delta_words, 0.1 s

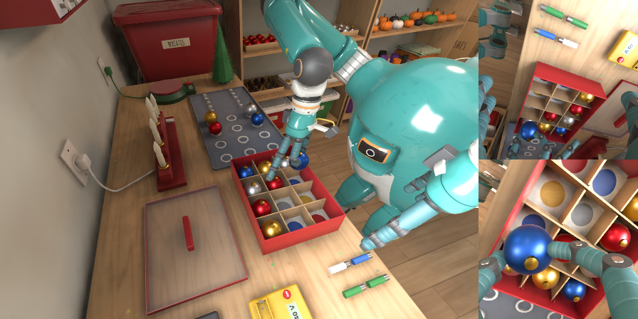R 127 406 415, -5 99 -10, -59 -11 -80, 95, tips 0 -61 145, 12 -2 138, -12 105 127. L 237 313 193, -16 97 20, -80 -1 -60, 126, tips 0 75 145, 12 -74 147, -12 -74 147. Base. Camera 534, -2 69 72, 100 4 0

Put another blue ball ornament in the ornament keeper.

R down 5 near 1 tipaway 0 close 15t500508501i500494496m500500500 L away 1
